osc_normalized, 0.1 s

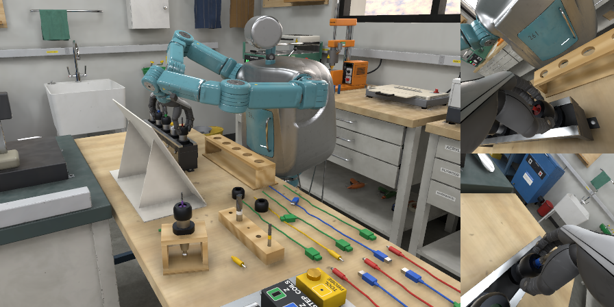R 466 -279 145, 0 -1 -100, 26 -97 1, 50, tips 15 14 124, 24 79 125, 7 79 125. L 468 -22 145, 0 -1 -100, 91 41 0, 31, tips 21 -24 124, 24 -71 125, 5 -70 125. Base. Camera 970 1204 521, -47 -82 -34, -87 50 0

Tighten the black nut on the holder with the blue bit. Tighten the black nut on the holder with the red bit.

[0.000, 0.000, 0.038, 0.000, 0.000, 0.000, -0.04, 0.000, 0.000, 0.000, 0.000, 0.000, 0.000, 0.000, 0.000, 0.000, -0.001, 0.000, -0.003, -0.001, 0.002, 0.075, 0.65, 0.017, 0.053, 0.019, 0.004, -0.030, 0.008, 0.001, -0.024, 0.009, 0.000, 0.000, 0.000]
